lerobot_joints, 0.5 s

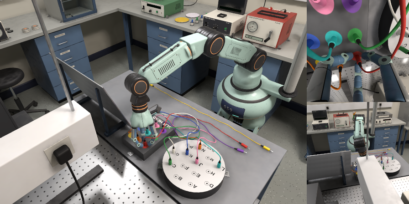R joints 12 46 53 17 68 -74, 656 -75 63, 13 22 -97, 53 80 26, 23, tips 0 -21 145, 16 9 146, -16 10 147. Torso joints 232. Base. Camera 1043 399 766, -53 -57 -63, -70 71 -4
{"j1.pos": 11.7, "j2.pos": 45.9, "j3.pos": 52.6, "j4.pos": 17.4, "j5.pos": 67.8, "j6.pos": -74.0, "grip.pos": 16, "thumb_x.pos": 0.0, "thumb_y.pos": -21.3, "thumb_z.pos": 144.9, "index_x.pos": 16.2, "index_y.pos": 9.2, "index_z.pos": 146.5, "middle_x.pos": -16.3, "middle_y.pos": 9.7, "middle_z.pos": 146.5, "t1.pos": 231.6, "forward.pos": 0.0, "left.pos": 0.0, "turn_left.pos": 0.0}

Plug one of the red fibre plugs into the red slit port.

{"j1.pos": 11.7, "j2.pos": 46.1, "j3.pos": 52.3, "j4.pos": 17.3, "j5.pos": 68.0, "j6.pos": -73.9, "grip.pos": 17, "thumb_x.pos": 0.0, "thumb_y.pos": -25.8, "thumb_z.pos": 148.8, "index_x.pos": 15.6, "index_y.pos": 9.1, "index_z.pos": 146.6, "middle_x.pos": -15.4, "middle_y.pos": 9.2, "middle_z.pos": 146.6, "t1.pos": 231.5, "forward.pos": 0.1, "left.pos": 0.0, "turn_left.pos": 0.0}
